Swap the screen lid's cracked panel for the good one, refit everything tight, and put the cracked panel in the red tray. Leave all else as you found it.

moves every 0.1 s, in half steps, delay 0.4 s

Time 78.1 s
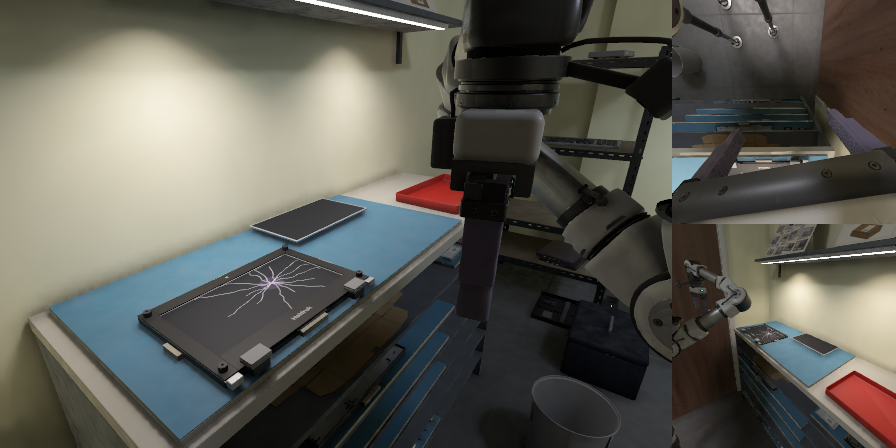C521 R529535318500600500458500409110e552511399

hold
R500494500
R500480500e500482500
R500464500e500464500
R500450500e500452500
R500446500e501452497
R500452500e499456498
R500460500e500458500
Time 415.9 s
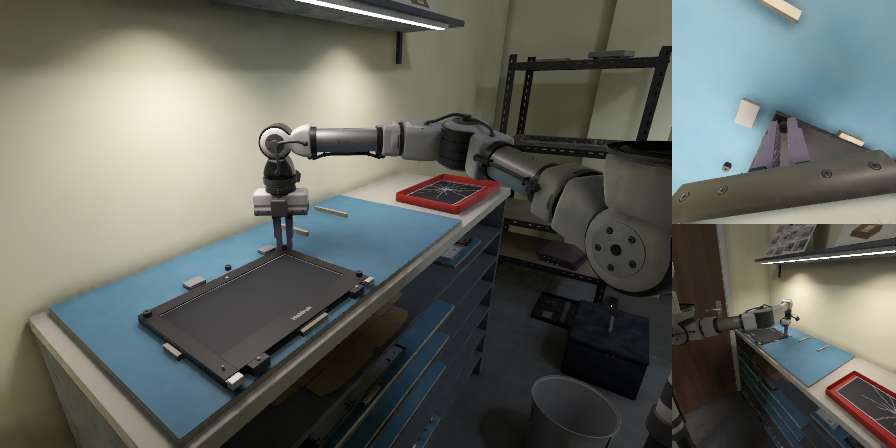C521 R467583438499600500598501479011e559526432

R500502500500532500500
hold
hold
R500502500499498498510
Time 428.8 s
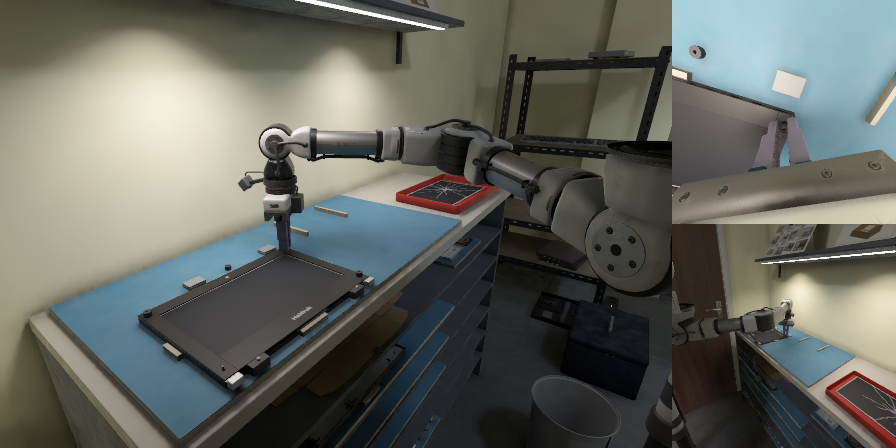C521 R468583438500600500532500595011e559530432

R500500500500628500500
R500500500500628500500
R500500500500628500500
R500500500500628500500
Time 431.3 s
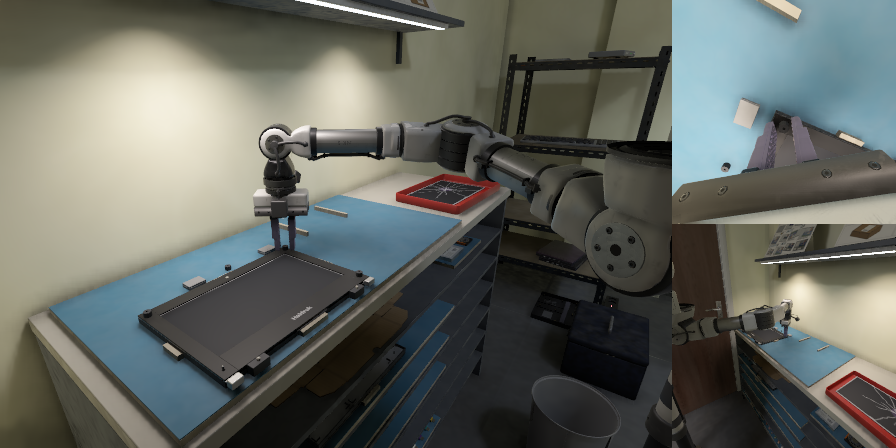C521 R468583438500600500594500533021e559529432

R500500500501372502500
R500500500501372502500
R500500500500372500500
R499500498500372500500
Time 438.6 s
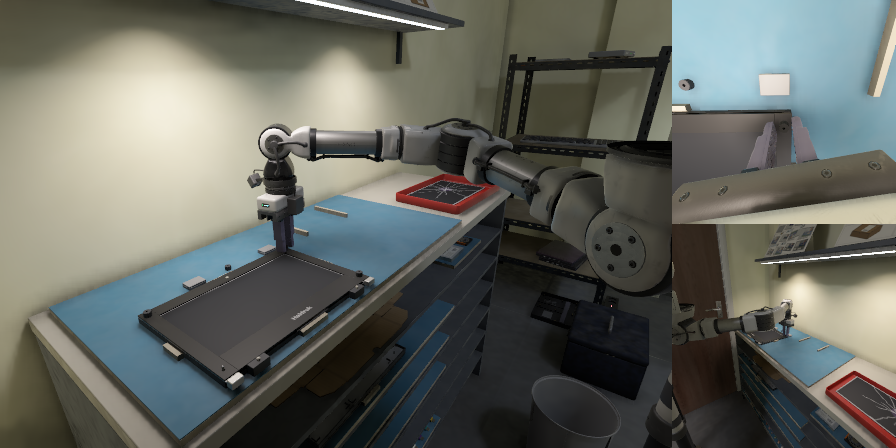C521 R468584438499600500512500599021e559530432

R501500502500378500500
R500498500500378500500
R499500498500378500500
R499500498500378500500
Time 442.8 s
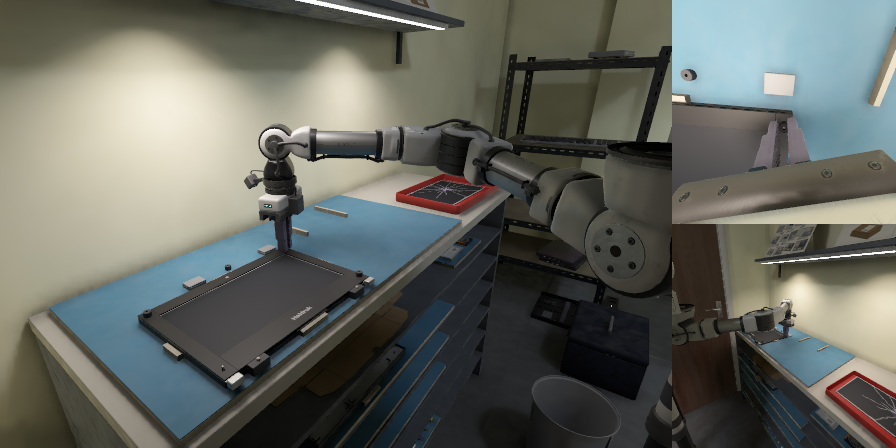C521 R468584438500600500553500585011e559530432

R500500500500628500500
R500500500500628500500
R500500500500630500500
R500500500500630500500
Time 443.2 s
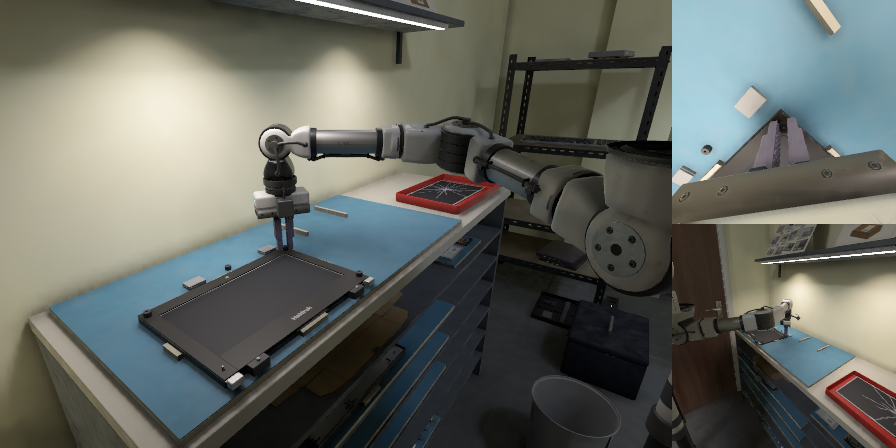C521 R468584438500600500599500513011e559528432

R500500500500630500500
R500500500500602500500e499494498
R500500500500556500500
hold
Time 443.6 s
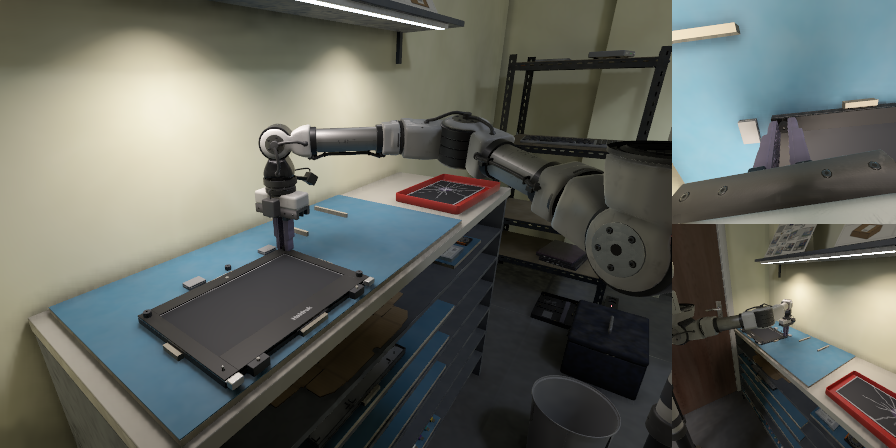C521 R468584438499600500572501431011e559525431

hold
hold
R500500500500500500510
hold
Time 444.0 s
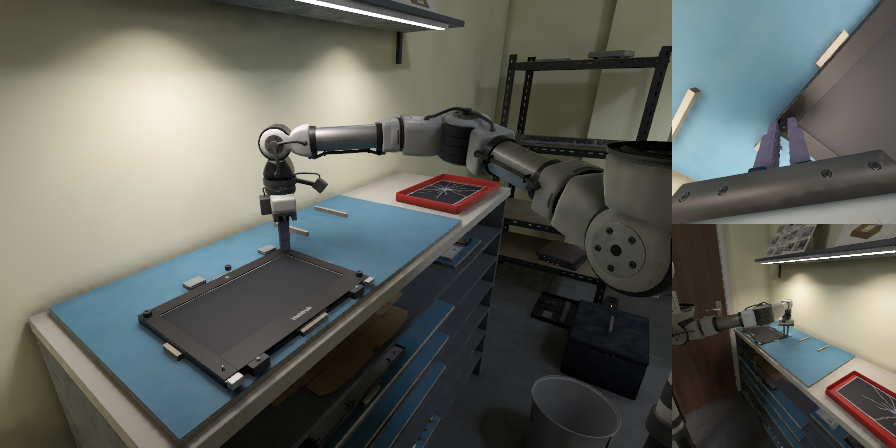C521 R468584438500600500523500403012e559524431

hold
hold
R499490498500494500500
R496472497500482500500
R487466493500452500500
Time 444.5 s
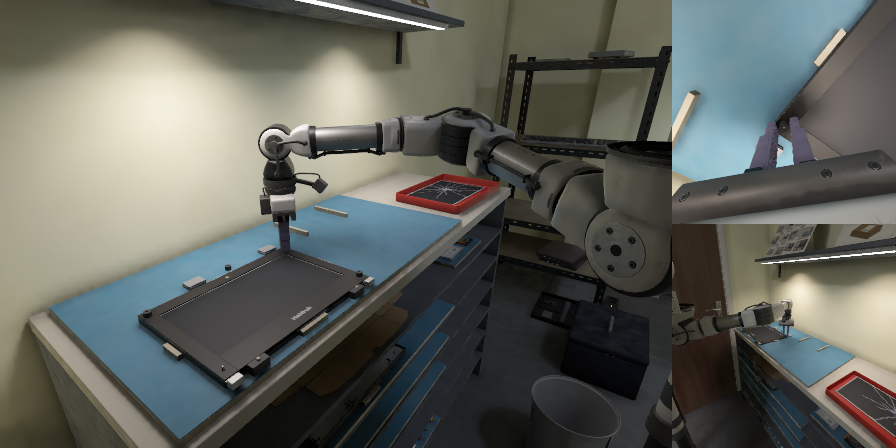C521 R468584438500600500523500403022e559524431

R477480490500414500500
R469496484500386500500
R468502481500374500500
R468500481500374500500
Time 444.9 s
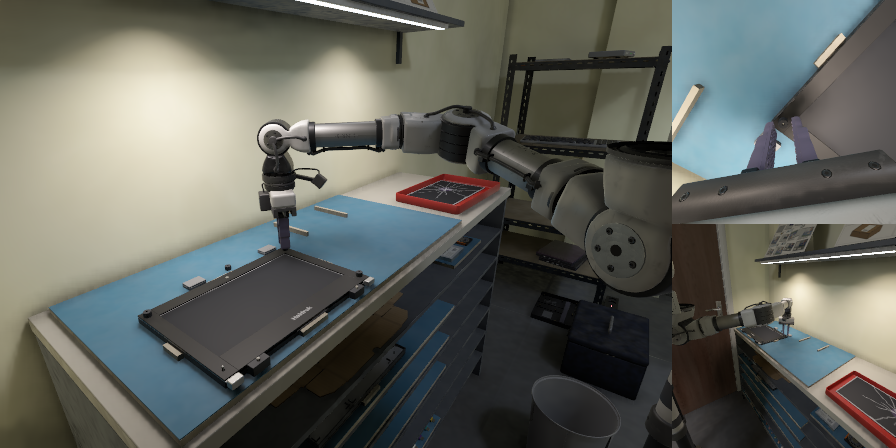C521 R466579437499600500545500410022e558523430

R469500482500374500500
R469500482500374500500
R469502482500372500500
R468500481500372500500
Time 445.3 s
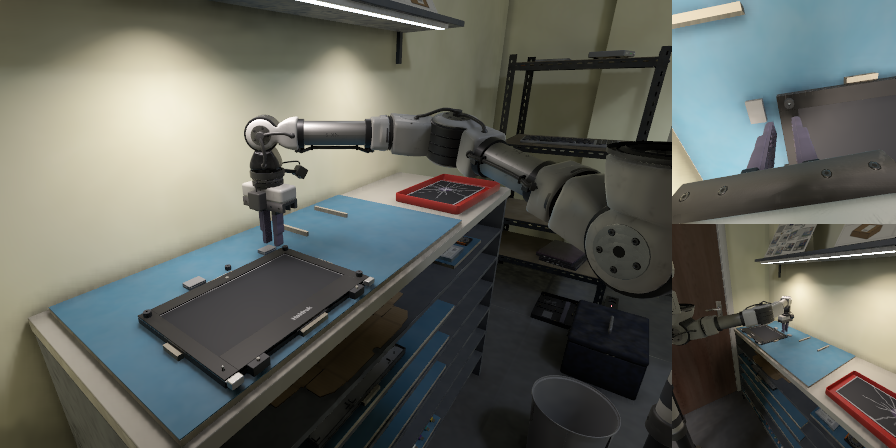C521 R460579433500600500597500475022e551525428

R469500482500374500500
R469500482501374502500
R469502482501374502500
R469502482500372500500
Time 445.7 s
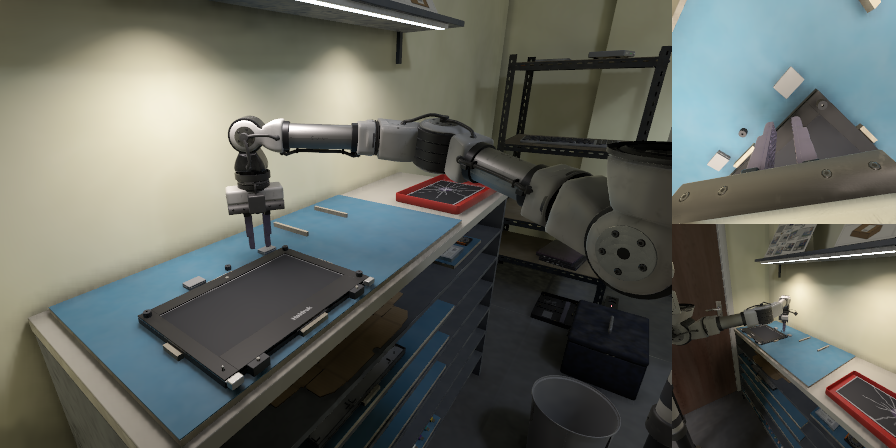C521 R453579429500600500580500560022e545527425

R469502482500372500500
R469500482500376500500
R469500484500382500500
R475500486500400500500
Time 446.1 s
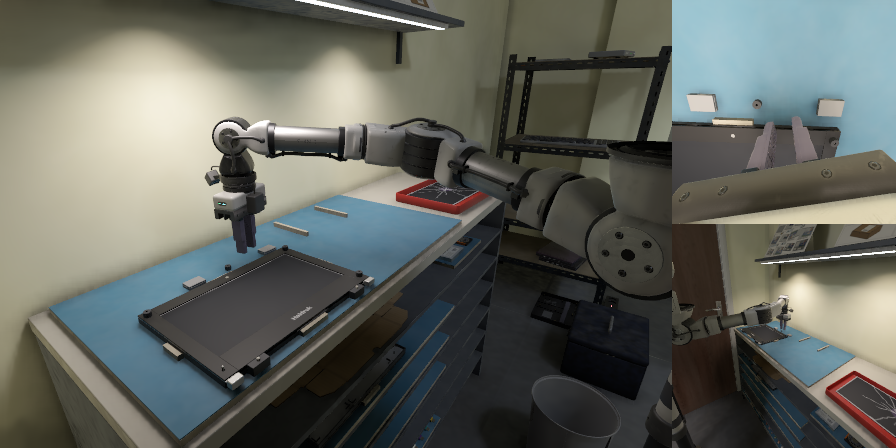C521 R447579426500600500504500600022e538529422

R480500488500422500500
R487500493500448500500
R493500495500470500500
R497500499500486500500
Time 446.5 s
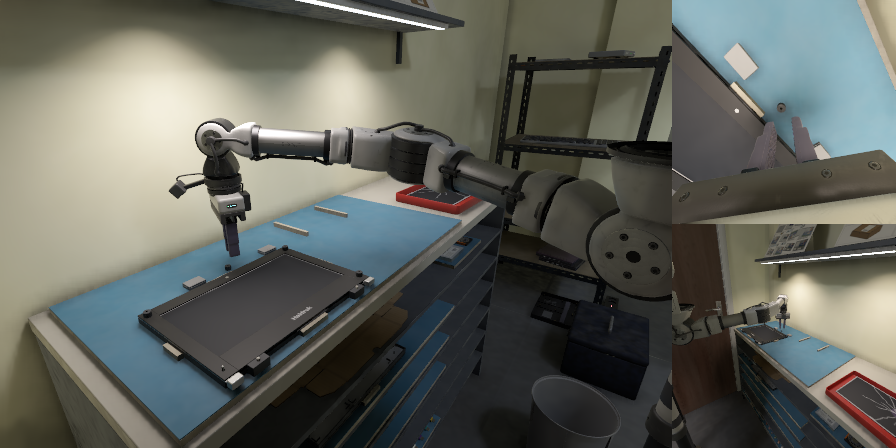C521 R442579423500600500439500580022e532530417

R497500499500494500500
hold
R500500500
hold
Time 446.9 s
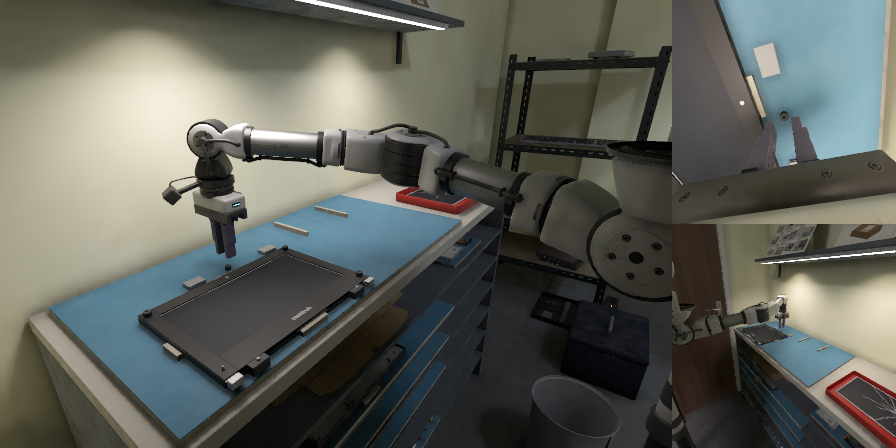C521 R440579422500600500421500561022e530530415

hold
hold
R500516500
R500532500
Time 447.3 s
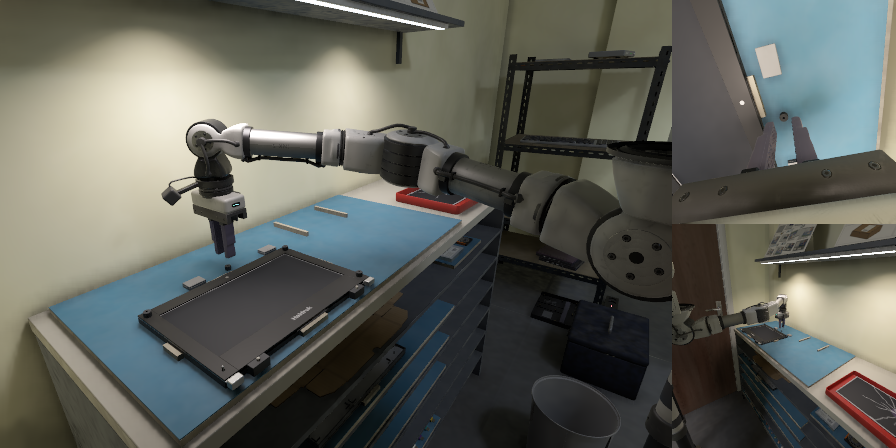C521 R440579422500600500420500560022e530530415

R500540500
R500532500
R500522500
R500514500
hold
